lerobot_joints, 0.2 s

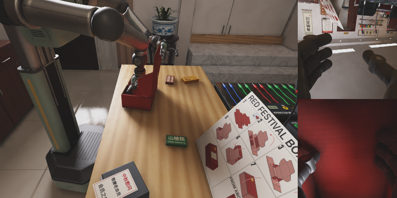R joints 87 12 -116 94 -63 -4 -6, 465 -29 20, 0 0 -100, -100 4 1, 86, tips 0 -52 145, 23 52 146, 0 52 146, -23 52 146. L joints 66 64 -108 86 28 36 -13, 621 243 180, 52 -85 -10, 85 53 -2, 46, tips 0 33 145, 23 -31 146, 0 -31 147, -23 -31 147. Torso joints 733. Base. Camera 619 -817 586, -10 81 -58, 99 15 3
{"right_j1.pos": 87.3, "right_j2.pos": 11.5, "right_j3.pos": -116.3, "right_j4.pos": 93.9, "right_j5.pos": -63.1, "right_j6.pos": -4.1, "right_j7.pos": -5.6, "right_grip.pos": 68, "right_thumb_x.pos": 0.0, "right_thumb_y.pos": -51.8, "right_thumb_z.pos": 144.9, "right_index_x.pos": 23.0, "right_index_y.pos": 51.6, "right_index_z.pos": 146.0, "right_middle_x.pos": 0.0, "right_middle_y.pos": 51.5, "right_middle_z.pos": 146.1, "right_ring_x.pos": -23.0, "right_ring_y.pos": 51.5, "right_ring_z.pos": 146.2, "left_j1.pos": 65.6, "left_j2.pos": 64.4, "left_j3.pos": -108.2, "left_j4.pos": 85.9, "left_j5.pos": 28.4, "left_j6.pos": 36.3, "left_j7.pos": -12.6, "left_grip.pos": 36, "left_thumb_x.pos": 0.0, "left_thumb_y.pos": 32.7, "left_thumb_z.pos": 144.6, "left_index_x.pos": 23.0, "left_index_y.pos": -31.3, "left_index_z.pos": 146.4, "left_middle_x.pos": 0.0, "left_middle_y.pos": -30.9, "left_middle_z.pos": 146.5, "left_ring_x.pos": -23.0, "left_ring_y.pos": -31.3, "left_ring_z.pos": 146.7, "t1.pos": 733.1, "forward.pos": 0.0, "left.pos": 0.0, "turn_left.pos": 0.0}

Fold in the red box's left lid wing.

{"right_j1.pos": 86.3, "right_j2.pos": 11.3, "right_j3.pos": -117.1, "right_j4.pos": 93.0, "right_j5.pos": -62.1, "right_j6.pos": -4.9, "right_j7.pos": -6.1, "right_grip.pos": 67, "right_thumb_x.pos": 0.0, "right_thumb_y.pos": -52.4, "right_thumb_z.pos": 145.4, "right_index_x.pos": 23.0, "right_index_y.pos": 49.5, "right_index_z.pos": 147.1, "right_middle_x.pos": 0.0, "right_middle_y.pos": 49.4, "right_middle_z.pos": 147.2, "right_ring_x.pos": -23.0, "right_ring_y.pos": 50.5, "right_ring_z.pos": 146.9, "left_j1.pos": 65.8, "left_j2.pos": 64.3, "left_j3.pos": -108.2, "left_j4.pos": 85.9, "left_j5.pos": 28.1, "left_j6.pos": 36.3, "left_j7.pos": -12.5, "left_grip.pos": 36, "left_thumb_x.pos": 0.0, "left_thumb_y.pos": 32.6, "left_thumb_z.pos": 144.7, "left_index_x.pos": 23.0, "left_index_y.pos": -31.6, "left_index_z.pos": 146.4, "left_middle_x.pos": 0.0, "left_middle_y.pos": -30.8, "left_middle_z.pos": 146.5, "left_ring_x.pos": -23.0, "left_ring_y.pos": -31.7, "left_ring_z.pos": 146.6, "t1.pos": 731.6, "forward.pos": 0.1, "left.pos": 0.1, "turn_left.pos": 0.0}
